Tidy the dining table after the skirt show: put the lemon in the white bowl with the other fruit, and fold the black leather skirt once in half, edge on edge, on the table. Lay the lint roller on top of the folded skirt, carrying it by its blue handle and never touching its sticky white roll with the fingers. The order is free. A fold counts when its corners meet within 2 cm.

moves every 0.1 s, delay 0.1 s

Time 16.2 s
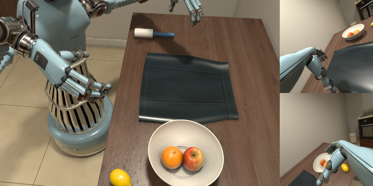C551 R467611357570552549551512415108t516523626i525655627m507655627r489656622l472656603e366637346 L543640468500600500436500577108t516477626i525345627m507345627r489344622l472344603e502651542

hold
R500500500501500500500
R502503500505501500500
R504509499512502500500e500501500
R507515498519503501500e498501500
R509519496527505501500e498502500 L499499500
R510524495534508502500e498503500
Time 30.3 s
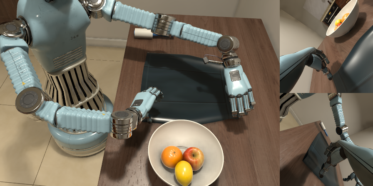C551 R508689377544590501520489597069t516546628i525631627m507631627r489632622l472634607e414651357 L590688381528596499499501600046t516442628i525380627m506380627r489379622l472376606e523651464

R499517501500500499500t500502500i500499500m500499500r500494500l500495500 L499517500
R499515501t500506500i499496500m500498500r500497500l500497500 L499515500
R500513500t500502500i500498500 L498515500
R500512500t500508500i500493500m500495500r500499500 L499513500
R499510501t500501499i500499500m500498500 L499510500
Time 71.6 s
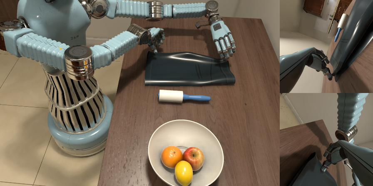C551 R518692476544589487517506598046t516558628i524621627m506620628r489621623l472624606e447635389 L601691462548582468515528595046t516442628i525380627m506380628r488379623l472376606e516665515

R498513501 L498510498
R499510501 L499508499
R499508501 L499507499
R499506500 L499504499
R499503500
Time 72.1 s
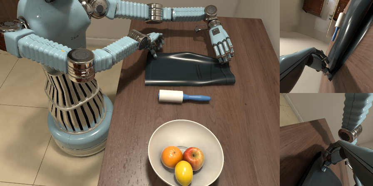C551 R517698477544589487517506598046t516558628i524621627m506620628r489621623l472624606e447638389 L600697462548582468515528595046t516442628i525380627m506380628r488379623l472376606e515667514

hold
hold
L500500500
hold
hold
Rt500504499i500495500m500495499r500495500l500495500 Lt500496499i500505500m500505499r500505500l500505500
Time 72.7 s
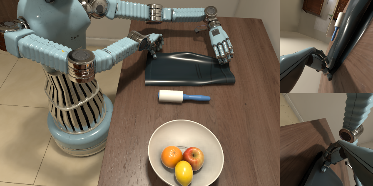C551 R517698477544589487517506598046t516558628i524621627m506620628r489621623l472624606e447638389 L600697462548582468515528595046t516442628i525380627m506380628r488379623l472376606e515667514

hold
R500499499t500505499i500495500m500495500r500495500l500495500 Lt500495499i500505500m500505500r500505500l500505500
Rt500505499i500495500m500495500r500495500l500495500 L499499500t500495499i500505500m500505500r500505500l500505500
Rt500505499i500495500m500495500r500495500l500495500 Lt500495499i500505500m500505500r500505500l500505500
R499500500t500505501i500495500m500495500r500495500l500495500 Lt500495501i500505500m500505500r500505500l500505500
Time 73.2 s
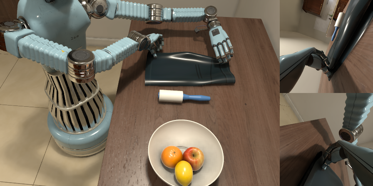C551 R517698476544589487517506598029t516567626i524612627m506612627r489613623l472615606e447638389 L600697462548582468515528595029t516434626i525388627m506388627r488388623l472385606e515667514

Rt500505500i500495500m500495500r500495500l500495500 Lt500495500i500505500m500505500r500505500l500505500
Rt500505500i500495500m500495500r500495500l500495500 Lt500495499i500505500m500505500r500505500l500505500
Rt500504499i500495500m500495500r500495500l500495500 Lt500495499i500505500m500505500r500505500l500505500
Ri500495500m500495500r500495500l500495500 Li500505500m500505500r500505500l500505500
Ri500495500m500495500r500495500l500495500 Li500505500m500505500r500505499l500505500
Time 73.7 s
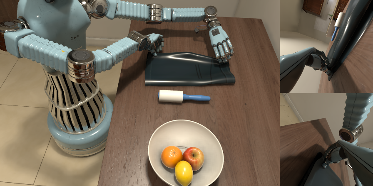C551 R517698476544589487517506598015t516573626i525605627m506604627r489605623l472607606e447638389 L600697462548582468515528595015t516427626i525395627m506396627r488395623l472393606e515667514

Ri500495500m500495500r500495500l500495500 Li500505500m500505500r500506499l500505500
Rt500500499i500495500m500495500r500495500l500495500 Li500505500m500505500r500505500l500505500
Rt499501500i500495500m500495500r500495500l500495500 Lt500498500i500505500m500505501r500505500l500505500
Rt499505500i500495500m500495500r500495500l500495500 Lt500494500i500505500m500504501r500505500l500505500
Rt500505500i500495500m500495500r500495500l501494500 Li500506499m500505500r500505500l500505500
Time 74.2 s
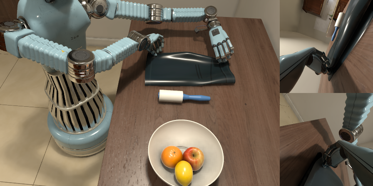C551 R517698476544589487517506598005t516576627i525598627m506596627r489597623l472599606e447638389 L600697462548582468515528595007t516425627i525400628m506403628r488404622l472401606e515667514

Ri500495500m500496501r500495500l501494500 Lt500500499i500506499m500506499r500505500l500505500
Rt500499500i500495500m500496500r500495500 Lt500499499i499502499m500506499r500504500l500505500
Rt500506498i500495500m500496500 Lm500506499r500503500
Ri500495500 Lt501489497i499505498m500501498
Lt501483495i498510498m499503498
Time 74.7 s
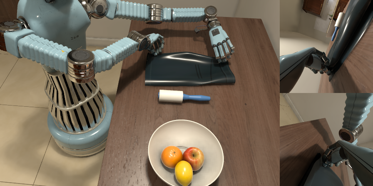C551 R517698476544589487517506598000t516581626i525591628m507591627r489590623l473593606e447638389 L600697462548582468515528595004t516425627i525402628m507406628r488410622l472407606e515667514

Lt502479493i498513496m499505497
hold
L500500500
Rt501505498i498495498m500498499
Rt501510496i497492497m500496498 Lt502481493i497512497m500510498
Rt502515494i497489496m499494498
Lt502480492i497513497
Rt502514494m499494498 Li498514496m499511497
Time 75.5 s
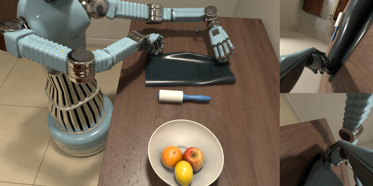C551 R517698476544589487517506598000t516583625i525589627m506591627r489590623l473593606e447638389 L600697461548582468515528595001t515421626i525404627m507404628r488410622l472407606e515667514

Rt502515493i497491496
Rt502515493i496492496m500493498
R499499499 L499500499
hold
Ri497490496m499493497
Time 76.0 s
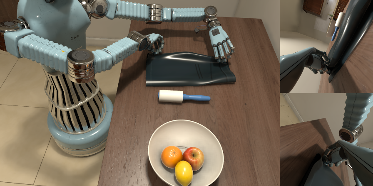C551 R517698476544589487517506598000t515585624i524590627m507591628r489590623l473593606e447638389 L600696461548582468515528595001t516422627i527406627m507404628r488410622l472407606e515667514

Lt502479491
hold
R500500499 L500500499
hold
R500499499
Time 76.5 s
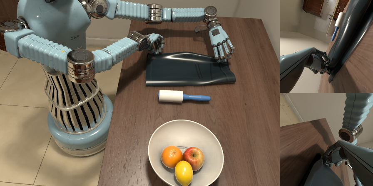C551 R517698476544589487517506598000t515585624i524590628m506591628r489590623l473593606e447638389 L600697461548582468515528595001t516422627i527406627m507404628r488410622l472407606e515667514

hold
L499500499
hold
R499499499
hold
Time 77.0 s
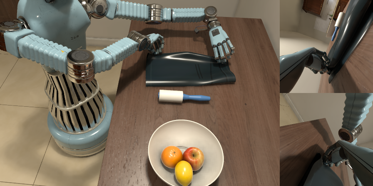C551 R517698476544589487517506598000t515585624i524590628m506591628r489590623l473593606e447638389 L600697461548582468515528595001t516422627i527406627m507404628r488410622l472407606e515667514

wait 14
R500500500
hold
hold
hold
hold
hold
hold
hold
hold
R500495504t503511495i499492497m500495498r500502500l499502501 L501492499
R500489508t502498501i501505500m501507500r499511501l498512502 L503484500
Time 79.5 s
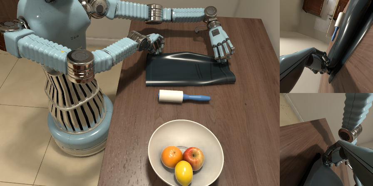C551 R517697476544589487517506598000t515585624i524590628m506591628r489591623l473594606e447638389 L600696461548582468515528595001t516422627i527406627m507404628r488410622l472407606e515667514

R500486507t501484503i502519500m500519500r499523501l499521501 L504480501
R500484503t501478504i502523501m501525500r500526500l500520500 L504481501
R499484500t500477502i500519500m499518500l501514499 L505488501
R499486499i499513499m499511499r500509499l501511498 L506497503
R500488499r500503499 L506507504
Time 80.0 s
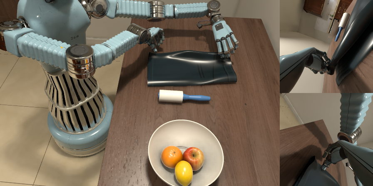C551 R517689478544589487517506598041t516560628i525617628m506618628r489620623l472620607e448633390 L603689462548582468515528595001t516422627i527406627m507404628r488410622l472407606e518661512

R499490499 L504514504
R499494499l500501500 L503516503
L503514502
L501508501
hold
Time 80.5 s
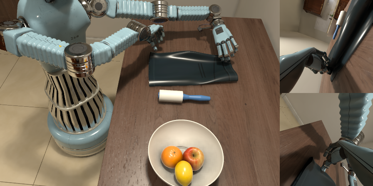C551 R517687477544589487517506598046t516558628i525620627m506620627r489621622l472624606e447632389 L605696463548581468515528595001t516422627i527406627m507404628r488410622l472407606e521658505

hold
hold
hold
hold
R495489489 L500500501t502482493i496508498m499508498r500497501l500497501
R490477477 L500500502t501497499i499495500m499495500r500488502l499488502
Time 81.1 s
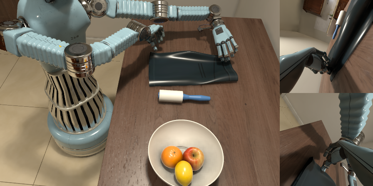C551 R517685476544589487517506598046t516558628i525620627m506620627r489621622l472624606e446631387 L605696464548582468515528595001t516422627i526406627m507404628r488409622l472407606e521658505

R486470468500501500500 L499499502t500514501i501482501m499483500r500474501l500475501e505491494
R484470464 L499499502t501519501i500479500l499479500e505491494
R485474459500503500500 L500499502i499478499m500484499l500483498e502494497
R485479455500505500500 L500499502t500512500i498489499m500489499r500492499l501491498e501496499
R485485452500506501500 L499499502t500505500i499496500m500493500
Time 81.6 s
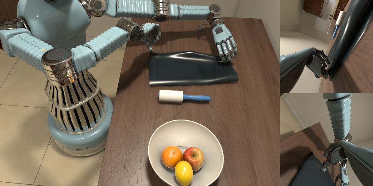C551 R509671455544589486522505598046t516558628i525620627m506620627r489621622l472624606e433623370 L605696465548582468515528595045t516442630i525379627m507382627r488383623l471378607e523654503

R485489451500506501500 L499497502t500499498r500496499
R486490450500507501500 L499490502500500498500t500497498i500501500
R486490450499507501500 L497480501500500496500
R486491454499507501500 L489474499501500495500
R487491457500507501500 L482471495502499494500
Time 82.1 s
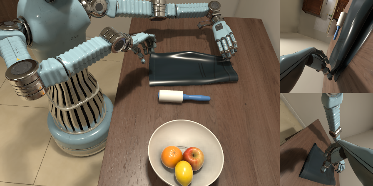C551 R501665428541589480534505594046t516558628i525620627m506620627r489621622l472624606e414622356 L603688465552580469517526595046t516442628i525380627m507379628r488379622l472376606e517661514

R487492456500506500500 L475473491505499494500
R487491453499506500500 L468477487507500495500
R486491451499507501500 L465481485508500496500
R486490450500508501500 L467483486507500496500e484490528
R486490451500508500500 L472486488506500497500
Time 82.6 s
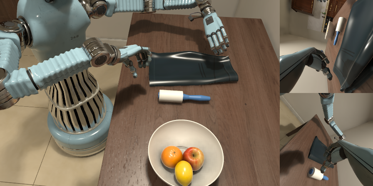C551 R494660403538589475545505589046t516558628i525620627m506620627r489621622l472624606e395622349 L587676459559578481516511598046t516442628i525380627m507379628r488379622l472376606e506661534

R487490453499507500500 L477489490506500498500
R488492457499506501500 L485492493504500498500
R489493463500505501500 L493496497
R491494469500505501500
R493494475499504500500 L500500500
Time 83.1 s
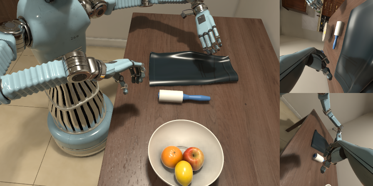C551 R488656380535589471555505583046t516558628i525620627m506620627r489621622l472624606e382623347 L580673456562578487516504599046t516442628i525380627m507379628r488379622l472376606e503658539

R496496483499503500500
R498499493
hold
hold
L501500501t500499500i500501500m500501500r500501500l500502500
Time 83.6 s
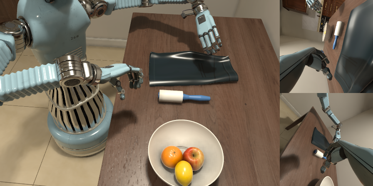C551 R486655376534589470557506582046t516558628i525620627m506620627r489621622l472624606e380622346 L581673456562578486516504599046t516442628i525380627m507379628r488379622l472376606e503658539

L511506504501500500500t500489499i500511500m500511500r500511500l500511500
L523513508503500500500t500497500i500503500m500502500r500506500l500506500
L533518512504500500500t500498499i500503500m500503499l500503500
L538520514505500499500t500497499i500504500m500505499r500504500l500503500
L538522515505500499500t500496499i500505500m500505500
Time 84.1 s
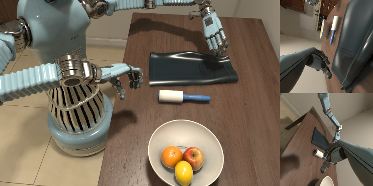C551 R486655376534589470557506582046t516558628i525620627m506620627r489621622l472624606e380622346 L594681461561578490517499599033t516436627i525387627m507386627r488386622l472384606e510657530

L535522515505500499500t500495499i500504500m500504500
L528523514t500494500i500504500
L520523514502499499500t501500500i500501500m499500500
L515521513t500497500i500503500m500502500
L512517512t500501500i500499500m500501500
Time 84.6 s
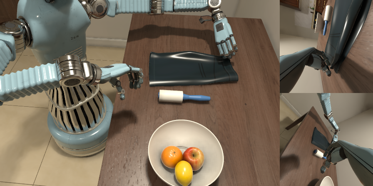C551 R486655376534589470557506582046t516558628i525620627m506620627r489621622l472624606e380622347 L608693469562578493517495598023t517431626i525392627m506390627r488390623l472387606e518657516

L509512508
L505509504t500502500
L502505502i500499500
L501502501
hold
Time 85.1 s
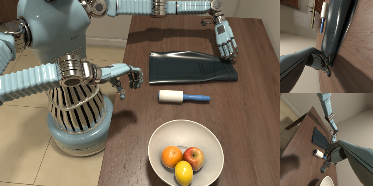C551 R486655376534589470557506582046t516558628i525620627m506620627r489621622l472624606e380622347 L611698472562578494517494598024t516432626i525391627m506391627r488390623l472387606e520656511

hold
hold
L499486500t500511501i500486500m500489500r500489500l500491500
L498472500i500484500
L490465496499500500500i500488500l500492500
L480466490498500500500i500499500e487496532
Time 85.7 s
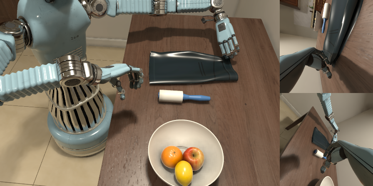C551 R486655376534589470557506582046t516558628i525620627m506620627r489621622l472624606e380622347 L610690471562578494516494598044t516440627i525377627m506381627r488380623l472379606e518654516

L470474486497500500500i500503500
L463481482496501501500t500501500
L462485482495501501500
L465487483495500501500i500501500
L470489485496500501500
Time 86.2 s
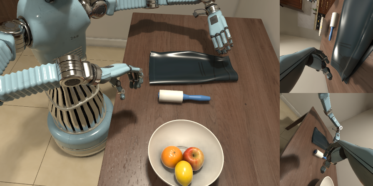C551 R486655376534589470557506582046t516558628i525620627m506620627r489621622l472624606e380622347 L593678462562578490516500599046t516442627i525379627m506380627r488379622l472377606e508656534

L474490487497501500500
L478491490497501500500e491500511
L482493492
L490496495
hold
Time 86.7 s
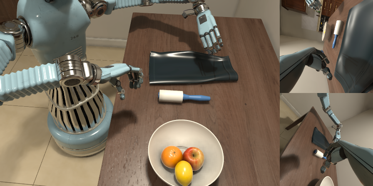C551 R486655376534589470557506582046t516558628i525620627m506620627r489621622l472624606e380622347 L581673456562578487516504599045t516442627i525380627m506380627r488379622l472377606e503656539

hold
hold
L494502485499501500500
L488506468
L485508458500502500500
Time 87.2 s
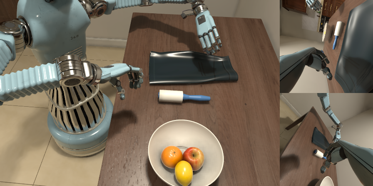C551 R486655376534589470557506582046t516558628i525620627m506620627r489621622l472624606e380622347 L579674452561578486517505598045t516442627i525380627m506380627r488379622l472377606e504657538

L482509453500503500500
L481509450500503500500e514494484
L481509450e515493482
L481509451499503500500e515496479
L482509452e515501475
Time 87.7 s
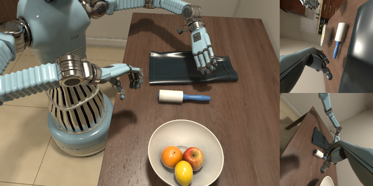C551 R486655376534589470557506582046t516558628i525620627m506620627r489621622l472624606e380622347 L570680425560578484520504598045t516442627i525380627m506380627r488379622l472377606e512653528

L483508456499503499500
L484507460
L486506466499502500500
L489505473499502500500
L494502485
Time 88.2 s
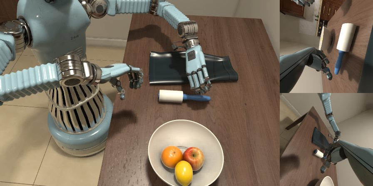C551 R486655376534589470557506582046t516558628i525620627m506620627r489621622l472624606e380622347 L562684403560578482524504597045t516442627i525380627m506380627r488379622l472377606e518657515

hold
L499499500
hold
L500502500
L500510500
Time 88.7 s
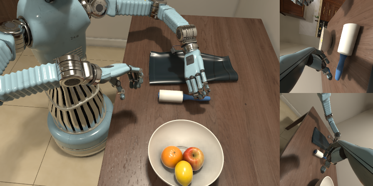C551 R486655376534589470557506582046t516558628i525620627m506620627r489621622l472624606e380622347 L561684401560578481525505597045t516442627i525380627m506380627r488379622l472377606e518658514

L500519501
L500523500
L499522500
L499519500
L500515501
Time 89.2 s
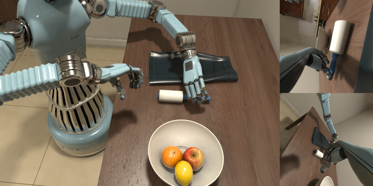C551 R486655376534589470557506582046t516558628i525620627m506620627r489621622l472624606e380622347 L561695401560578481525505597045t516442627i525380627m506380627r488379622l472377606e516664514

L500509500
hold
hold
hold
Lt500495499i500505500m500505500r500505500l500505500
hold
